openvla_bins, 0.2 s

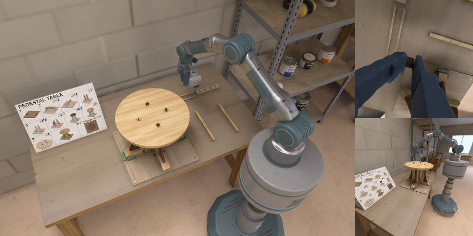R 49 -207 1759, 2 59 80, 41 73 -55, 14. Base. Camera 2247, 2 -62 -79

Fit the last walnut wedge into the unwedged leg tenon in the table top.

110 130 91 131 130 129 30 128 128 128
